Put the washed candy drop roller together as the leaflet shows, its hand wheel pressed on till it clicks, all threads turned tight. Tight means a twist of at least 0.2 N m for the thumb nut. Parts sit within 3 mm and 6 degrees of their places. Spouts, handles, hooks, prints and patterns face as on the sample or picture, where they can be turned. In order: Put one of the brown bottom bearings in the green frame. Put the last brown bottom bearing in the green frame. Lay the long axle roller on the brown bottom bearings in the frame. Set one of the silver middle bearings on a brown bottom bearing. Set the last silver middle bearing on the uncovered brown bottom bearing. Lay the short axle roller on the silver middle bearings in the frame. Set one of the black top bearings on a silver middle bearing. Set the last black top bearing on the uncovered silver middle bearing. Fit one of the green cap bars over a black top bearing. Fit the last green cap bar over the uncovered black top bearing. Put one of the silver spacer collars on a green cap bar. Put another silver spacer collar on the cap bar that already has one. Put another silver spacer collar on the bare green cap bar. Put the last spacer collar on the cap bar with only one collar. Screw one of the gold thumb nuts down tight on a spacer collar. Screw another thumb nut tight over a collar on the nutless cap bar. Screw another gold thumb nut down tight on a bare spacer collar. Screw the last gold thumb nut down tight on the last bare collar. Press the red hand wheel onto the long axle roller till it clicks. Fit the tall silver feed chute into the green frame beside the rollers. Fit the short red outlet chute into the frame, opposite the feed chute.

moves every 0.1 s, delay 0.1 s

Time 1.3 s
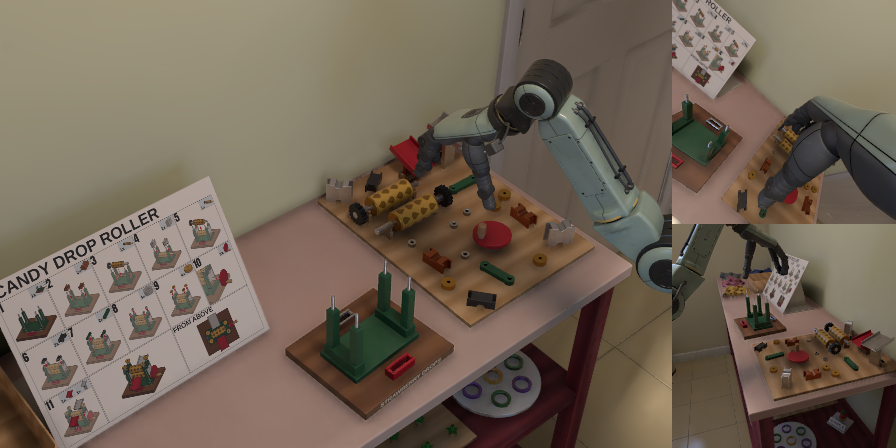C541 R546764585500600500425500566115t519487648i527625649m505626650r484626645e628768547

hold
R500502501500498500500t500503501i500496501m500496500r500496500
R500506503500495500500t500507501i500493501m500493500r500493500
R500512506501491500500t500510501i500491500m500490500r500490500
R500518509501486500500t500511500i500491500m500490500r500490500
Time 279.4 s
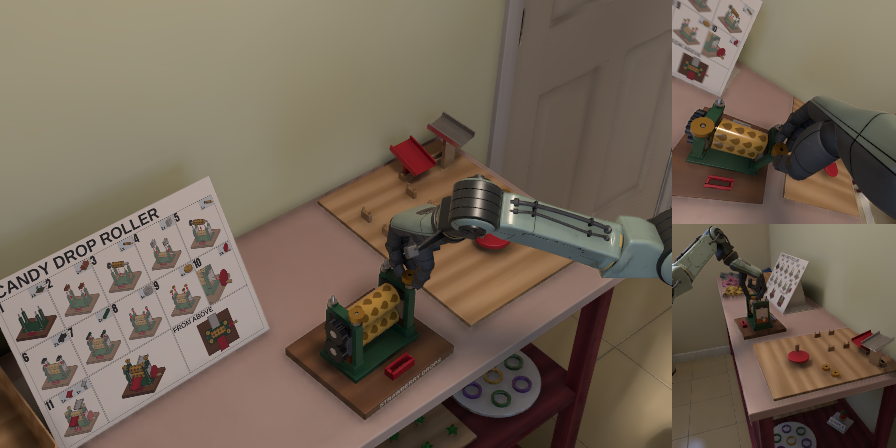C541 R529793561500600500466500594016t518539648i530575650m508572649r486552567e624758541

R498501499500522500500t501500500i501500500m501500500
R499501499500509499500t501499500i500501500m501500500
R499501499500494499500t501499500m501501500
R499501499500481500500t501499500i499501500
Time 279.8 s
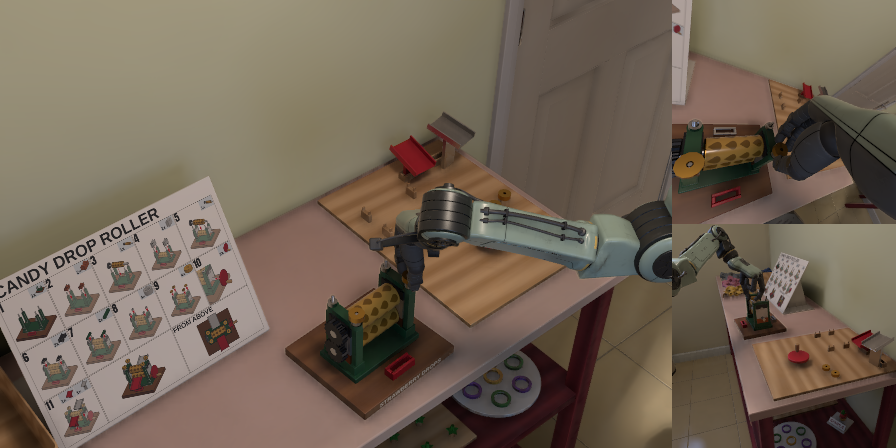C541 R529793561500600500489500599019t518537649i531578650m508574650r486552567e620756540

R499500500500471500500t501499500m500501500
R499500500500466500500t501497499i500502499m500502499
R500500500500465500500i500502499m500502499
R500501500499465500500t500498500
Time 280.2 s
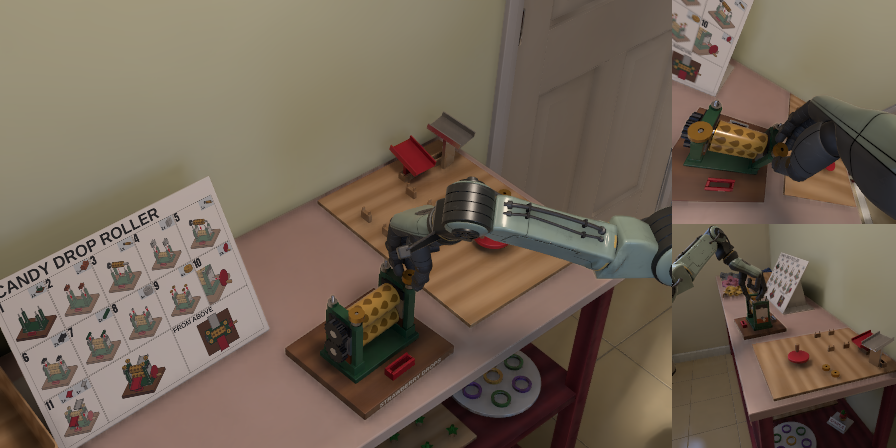C541 R528793561501600500447500585024t519535648i531579649m508577649r486552567e631761543

R500501500499465501500i500499500
R501500501500465501500
R501500501500466501500t500501500i500498500
R501500501499467500500
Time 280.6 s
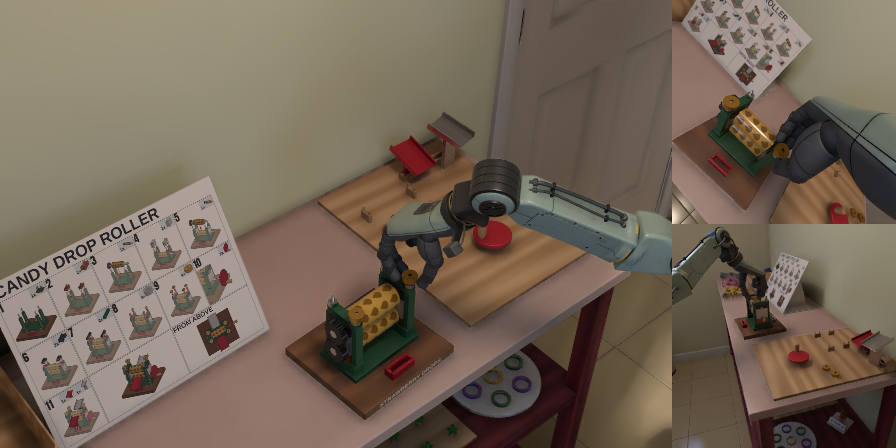C541 R528794561501600501411500545025t519533648i531579649m508577649r486552567e639764547

R501500501499468500500r500500501
R500500501499468500500
R500501501500467500500
R500500501500467500500
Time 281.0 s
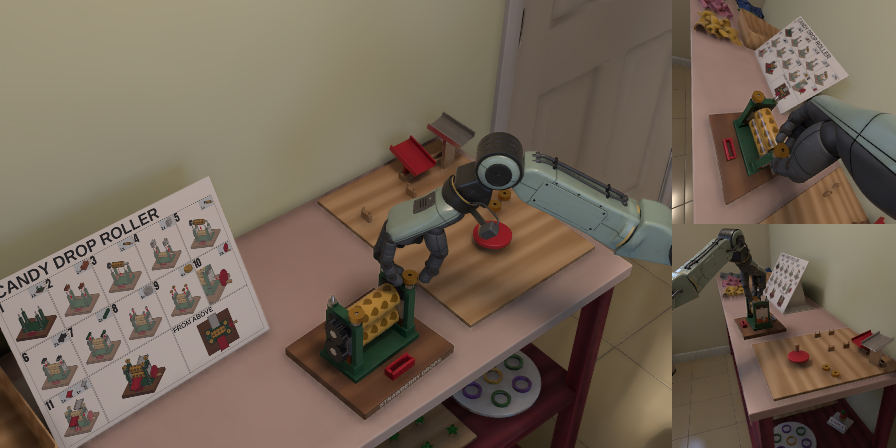C541 R528794561500600500400500496024t519534648i531578649m508577649r486552568e638763552

R500500501499466500500
R500500501499465500500
R499500501500465500500
R499500501500465499500t500499500r500499500
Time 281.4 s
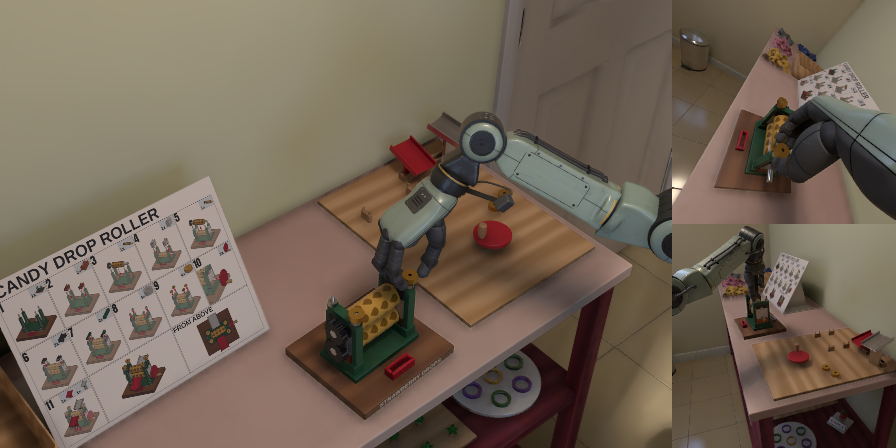C541 R528793562499600500416500445024t519534648i531578649m508577649r486552568e628759558

R500500500500465499500i500501501m500501501r500498505
R500500500500465499500m500502501r500499506
R500500501500465499500r500499506
R499500501500467499500t501502500i500498500m500498500r500498508
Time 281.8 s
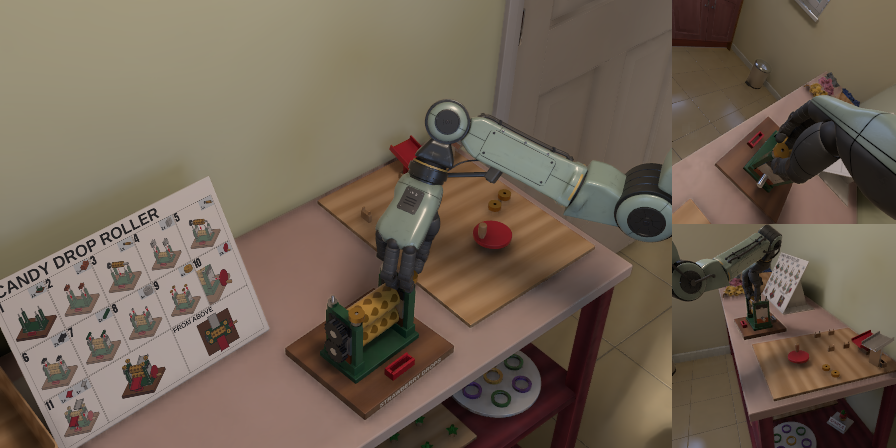C541 R528794562500600501457500410026t519533648i531579650m508578650r487550573e615751564

R499500500500475499500t501504500i500495500m500495500
R500499500500484499500i500495500
R501499500500492500500t500503500i500499500m500496500
Rt501508498i499494498m500496498r500500499
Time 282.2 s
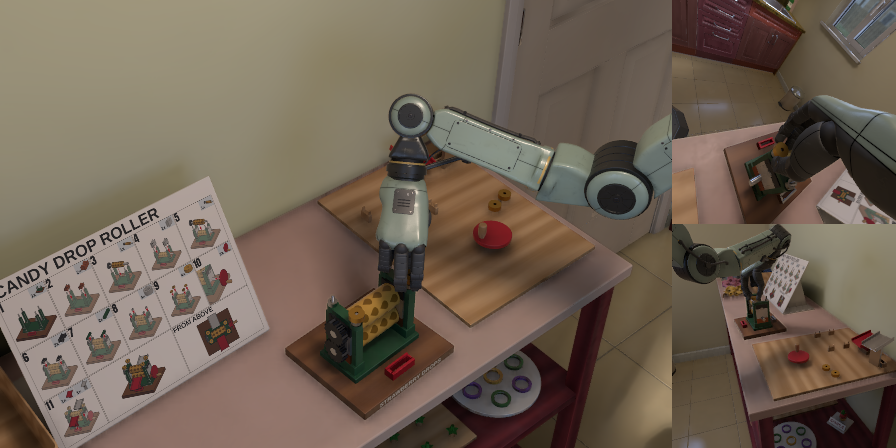C541 R528794562500600500489500401021t520536648i531576651m508575650r487548580e607746566

Rt502523492i498487496m499489495r500500497
Rt503528490i498485495m499487494r500500496
R500499500500503499500t504531488i498484494m499485493r500500496
R501499500500509499500t503525491i498487495m500488494r500500497
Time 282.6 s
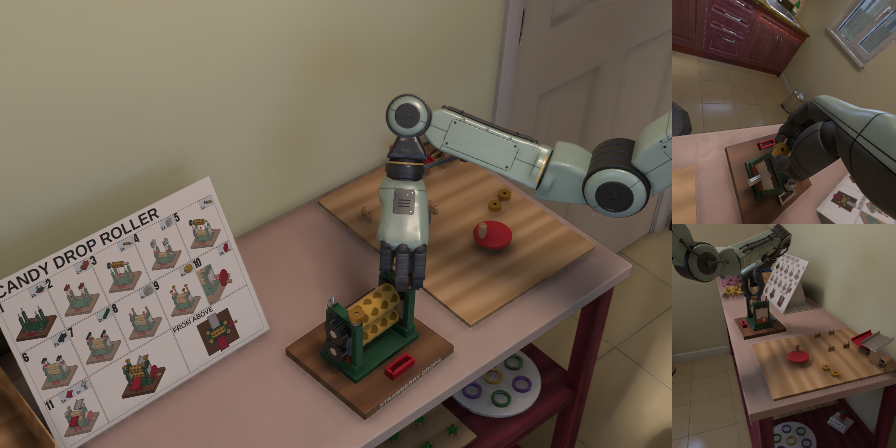C541 R528794562500600500489500401016t519538648i531575650m507573649r487548576e607746566

R501499500500516500500t503524491m500490495r500500497
R502499500500526501500r500500497
R502499500500533501500t504527490i497486495m500489495r500501497
R502499499500535500500t504529488i496484494m500487494r500501497
